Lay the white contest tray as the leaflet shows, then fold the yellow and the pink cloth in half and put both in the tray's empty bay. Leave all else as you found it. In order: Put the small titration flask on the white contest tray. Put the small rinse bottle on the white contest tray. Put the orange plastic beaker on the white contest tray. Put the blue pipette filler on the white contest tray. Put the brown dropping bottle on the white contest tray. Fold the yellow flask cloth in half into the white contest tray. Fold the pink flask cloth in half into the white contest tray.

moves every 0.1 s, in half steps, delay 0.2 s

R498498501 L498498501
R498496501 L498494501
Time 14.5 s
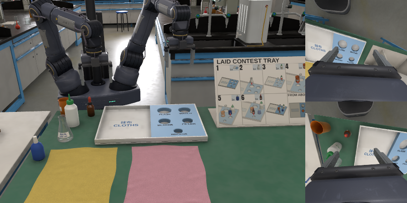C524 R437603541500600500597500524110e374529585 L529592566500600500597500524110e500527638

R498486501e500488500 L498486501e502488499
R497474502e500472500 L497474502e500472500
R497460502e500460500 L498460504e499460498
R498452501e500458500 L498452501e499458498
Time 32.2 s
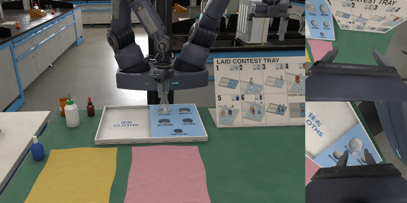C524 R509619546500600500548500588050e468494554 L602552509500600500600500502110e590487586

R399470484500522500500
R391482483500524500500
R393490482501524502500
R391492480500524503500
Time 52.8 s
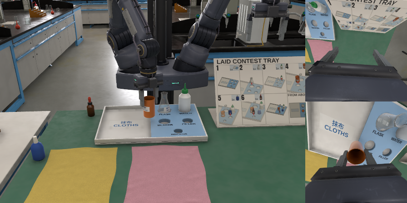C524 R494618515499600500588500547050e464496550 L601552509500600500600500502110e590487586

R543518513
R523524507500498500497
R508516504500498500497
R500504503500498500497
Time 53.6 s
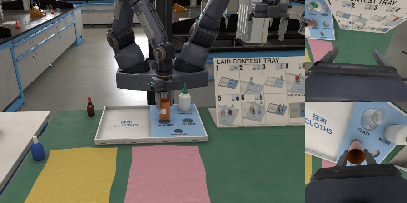C524 R510623520500600499585500552050e476499549 L601552509500600500600500502110e590487586

R498498501500500500497
R497498502500500500497
R498504501502500499497
R497512500502500499497
R497518500500500500497
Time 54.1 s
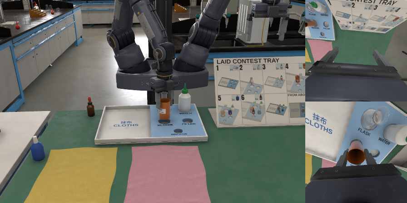C524 R510623520500600500585500553050e476499549 L601552509500600500600500502110e590487586

R498520501
R498518501
R498518501
R498518501
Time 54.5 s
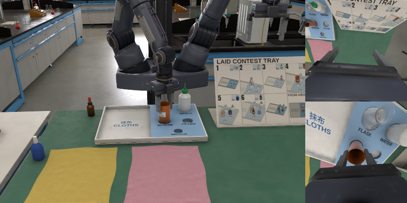C524 R510627519500600500585500553050e477502546 L601552509500600500600500502110e590487586

R498516501500500500497
R498512501500500500497
R497506502500500500497
R497500502500500500497
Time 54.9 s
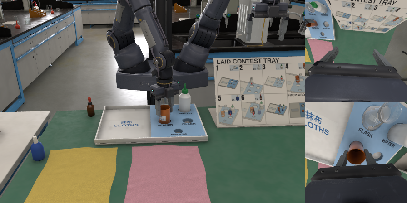C524 R510631519500600500585500552050e479504544 L601552509500600500600500502110e590487586

hold
R498498501
R498498501500500500520
hold
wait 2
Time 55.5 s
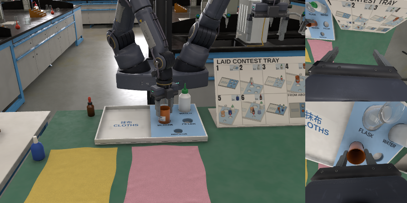C524 R510631519500600501585500552050e479505544 L601552509500600500600500502110e590487586

hold
hold
R500488503
R498466501
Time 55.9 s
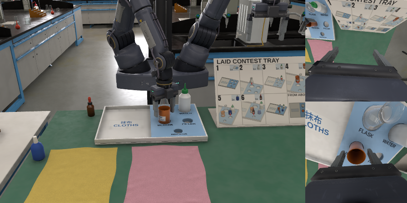C524 R510631519500600501585500552070e479505544 L601552509500600500600500502110e590487586

R484446495499502498497
R459436483
R434446473500504500500
R414468463500506500500
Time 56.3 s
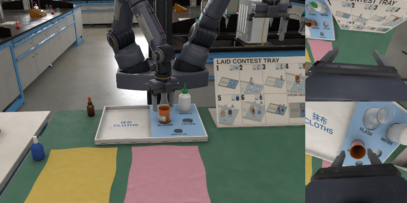C524 R508623518500600500586500552070e475501547 L602552509500600500600500502110e590487586

R404486457500506500500
R399494454500506500500
R400498455500506500500
R402498457500506500500
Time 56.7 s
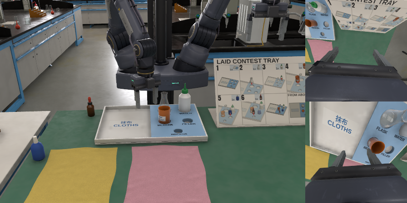C524 R489616509501600500588499548067e461497549 L601552509500600500600500502110e590487586

R400498455500506500500
R402498454498508501500
R400500455498508501500
R400500455498506501500
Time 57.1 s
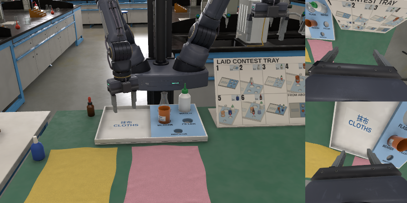C524 R468616499501600501590499544067e448499548 L601552509500600500600500502110e590487586

R402498457500506500500
R400498455500506500500
R402498454500506500500
R403498456498506501500
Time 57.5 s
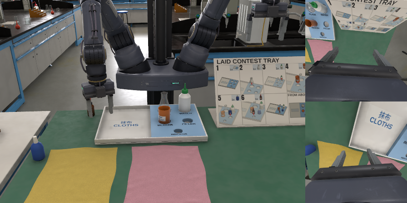C524 R446616489501600500592499540067e439503546 L601552509500600500600500502110e590487586

R400498455498506501500
R404500457500506500500
R403498456498508501500
R400498455498508501500
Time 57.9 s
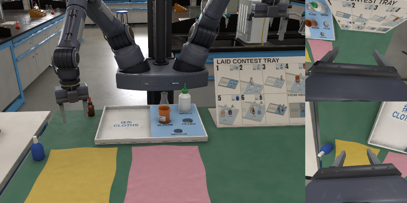C524 R425616478501600500593499535067e430510542 L601552509500600500600500502110e590487586

R406498459500506500500
R411500460500506500500
R422498464
R443498475498504501500
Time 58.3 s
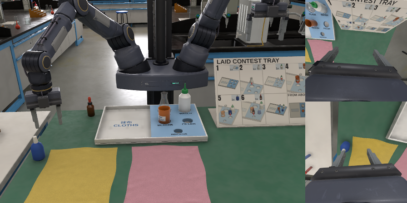C524 R406616470501600500595499531067e423521537 L601552509500600500600500502110e590487586

R466498486
hold
hold
hold
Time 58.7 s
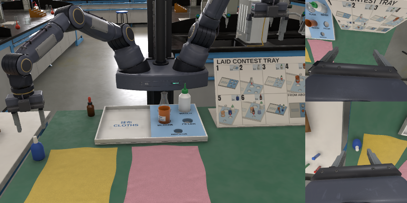C524 R393616464501600500596499528067e419532533 L601552509500600500600500502110e590487586

hold
R503514498498500501497
R505530494500500503497
R504542495
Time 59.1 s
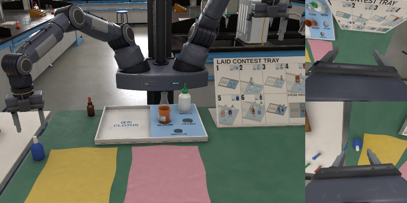C524 R393616463501600500596500528067e419532533 L601552509500600500600500502110e590487586

R500544497
R500542500500500500497
R501542502
R501544502498500501497
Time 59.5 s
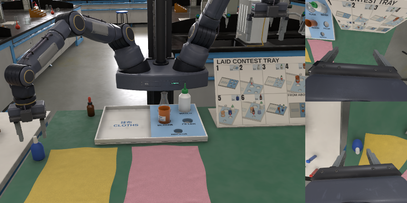C524 R393625462500600500596500528064e419538531 L601552509500600500600500502110e590487586

R501542502
R500538503500500500497
R500532503
R501516502
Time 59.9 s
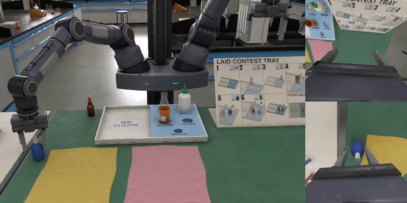C524 R393635462499600500596501528055e419543529 L601552509500600500600500502110e590487586

hold
hold
hold
hold
hold
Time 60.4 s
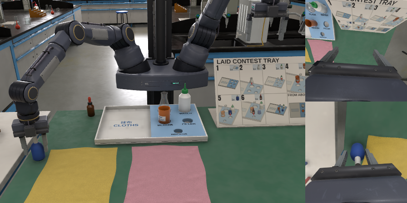C524 R393639462499600500596501528055e419546528 L601552509500600500600500502110e590487586

R500496503
hold
R500498503
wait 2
R501498502500500500497
R501498502500500500497
hold
R500498503500500500497
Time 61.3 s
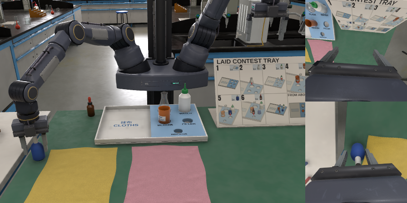C524 R393639462499600500596501528055e419546528 L601552509500600500600500502110e590487586

hold
R500498503500500500497
hold
R501498502498500501497
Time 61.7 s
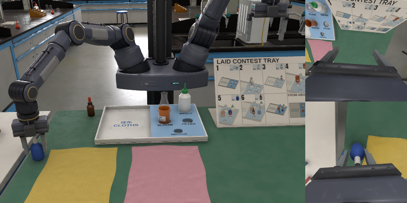C524 R393639462500600500596500528049e419546528 L601552509500600500600500502110e590487586

hold
R501498502500500500497
hold
R500498503499500498497
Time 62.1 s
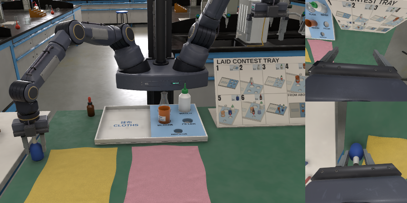C524 R393639462499600500596501528043e419546528 L601552509500600500600500502110e590487586

hold
R500500503500500500497
R501500502500500500497
R501500502500500500497
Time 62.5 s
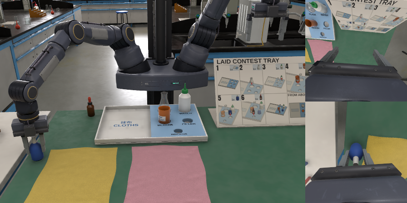C524 R393639462500600500596500528040e418546528 L601552509500600500600500502110e590487586

R501488502500500500497
R501468502500500500497
R516446501500498500497
R544436502500498500497
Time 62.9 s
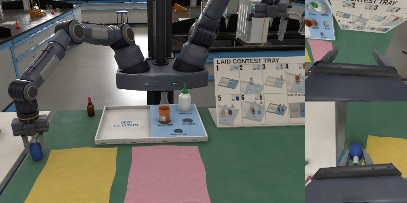C524 R393637462500600500596500528038e418545528 L601552509500600500600500502110e590487586

R573446500500498500497
R593466497500496500497
R603484496500494500497
R606494497500494500497
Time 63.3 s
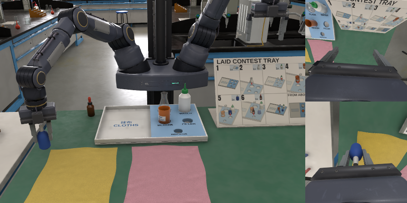C524 R404626461500600500595500530038e422534530 L601552509500600500600500502110e590487586

R607496498500496500497
R607498498500496500497
R607498498500496500497
R609498497499494498497
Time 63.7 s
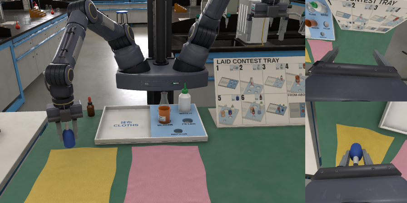C524 R428625461499600500594501533038e433527529 L601552509500600500600500502110e590487586

R607496498500494497497
R606496497502496499497
R606498500500496500497
R605498505500494500497
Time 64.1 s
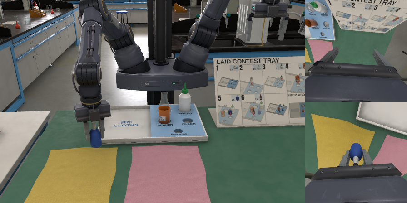C524 R448624460500600500593500537037e444524527 L601552509500600500600500502110e590487586

R603496516499494498497
R600496529499496498497
R592498545500496500497
R586498560500494500497
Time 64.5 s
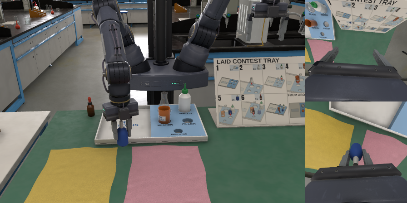C524 R474624462500600500591500540037e456524526 L601552509500600500600500502110e590487586

R578496569499494498497
R576496576499496498497
R571498576500496500497
R570498578502494499497
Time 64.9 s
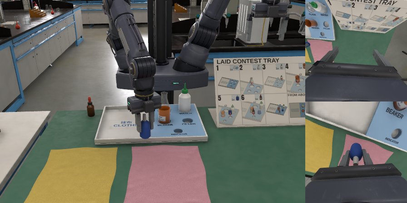C524 R493624475500600499590500544037e465517530 L601552509500600500600500502110e590487586

R571498579502494499497
R572498578500496500497
R572498578500496500497
R572498581500494500497
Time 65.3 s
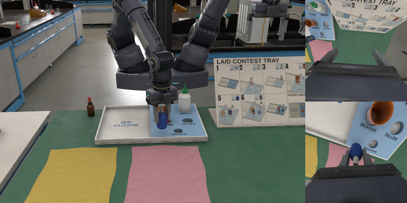C524 R507624490500600500588500547037e474511537 L601552509500600500600500502110e590487586

R570498578500496500497
R568500576502496499497
R564502570502496499497
R548506556500496500500
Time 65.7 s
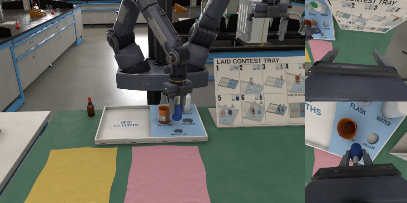C524 R524624509500600499587501550037e484507544 L601552509500600500600500502110e590487586

R533514540500498500497
R521522524500498497497
R510520513
R502510506
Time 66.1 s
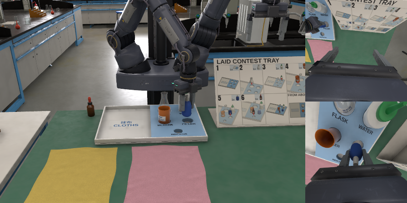C524 R534626519500600499585501552037e493507549 L602552509500600500600500502110e590487586

hold
R498498501500500500497
R498498501498500501497
R498498501498500501497
R497498502500500500497
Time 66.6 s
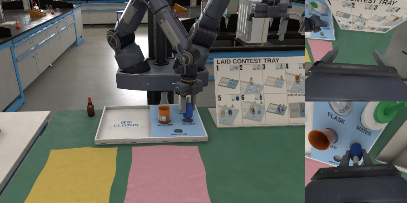C524 R535628520501600500585499552037e495508548 L601552509500600500600500502110e590487586

R497498502500500500497
R498498501500500500497
R496500501500500500497
R496500501500500500497
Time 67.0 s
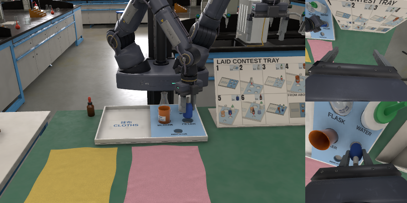C524 R535628520500600499585500552037e495508548 L601552509500600500600500502110e590487586

R497498502500500500497
R498498501500500500497e494502492
R498498501500500500497
R498500501500500500497
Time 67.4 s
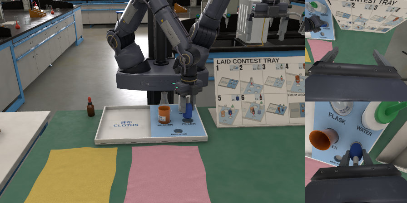C524 R535628520500600500585500552037e495508548 L601552509500600500600500502110e590487586

R500508500500500500497
R502514499500500500497
R499518498502500499497
R498518501502500499497
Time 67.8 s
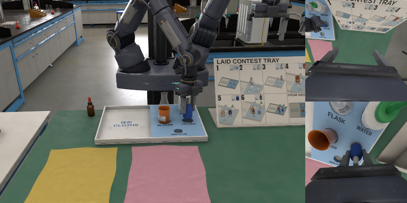C524 R535630520500600500585500552037e495509547 L601552509500600500600500502110e590487586

R498518501
R500518503497500500497
R498516501497500500497
R498514501500500500497
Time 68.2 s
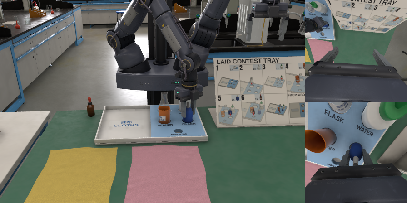C524 R535633520500600501585500552037e496512545 L601552509500600500600500502110e590487586

R498508501
hold
hold
R497500502500500500524
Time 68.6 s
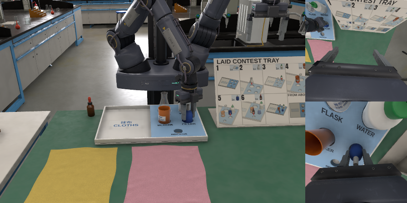C524 R535637520500600500585500552037e498514544 L601552509500600500600500502110e590487586

hold
hold
hold
hold
hold
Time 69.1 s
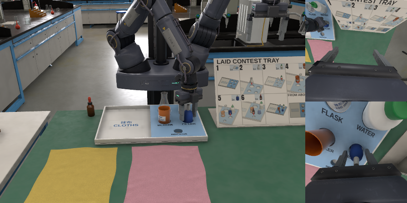C524 R535637520500600500585500552055e498514544 L601552509500600500600500502110e590487586

R500494503
R500474503
R497450502
R488424504
R475410507500502500497
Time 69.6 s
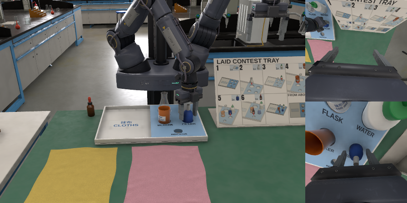C524 R535635520500600500585500552061e497512545 L601552509500600500600500502110e590487586

R445418514500504500500
R417442523500506500500
R399468527500506500500
R392488530500506500500
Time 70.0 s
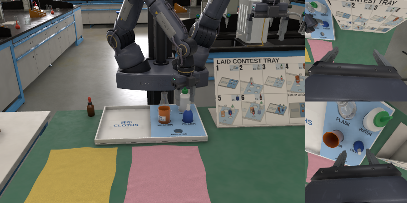C524 R529618521500600500586500551060e486501552 L601552509500600500600500502110e590487586

R390500531500508500500
R392502530500508500500
R390500531501508502500
R388500531501508502500
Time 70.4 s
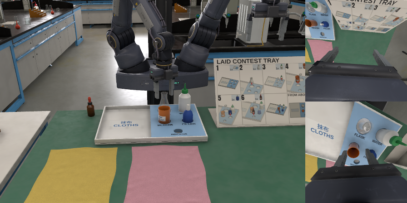C524 R507614527501600500589500547058e471492557 L601552509500600500600500502110e590487586

R389500530500506500500
R390502531500508500500
R390502531500508500500
R392500530501506502500
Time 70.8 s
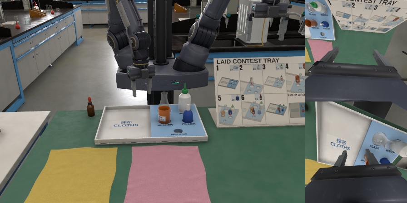C524 R486614532501600500591500542058e456488563 L601552509500600500600500502110e590487586

R389500530500508503500
R389500530498508501500
R392500530500508500500
R392502530501508502500
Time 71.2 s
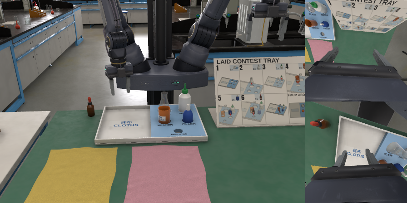C524 R459615539501600500593499536058e442486571 L601552509500600500600500502110e590487586

R396502529501506502500
R401500525501506502500
R423498521
R445500514498504501500
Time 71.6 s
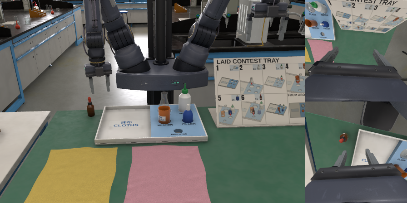C524 R436615545501600500595499531058e432486581 L601552509500600500600500502110e590487586

R473500508
R492498503
R498498501501500502500
hold
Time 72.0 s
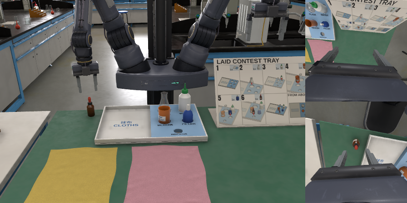C524 R424615549501600499596499528058e429487584 L601552509500600500600500502110e590487586

hold
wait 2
R501500502
R503500500
hold
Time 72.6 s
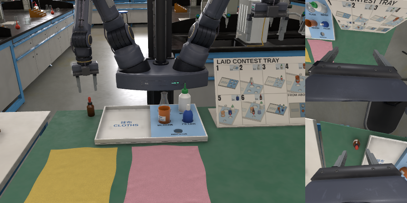C524 R424615548500600500596500528058e429487584 L601552509500600500600500502110e590487586

hold
hold
R502516503500500500497
R504534502500500500497
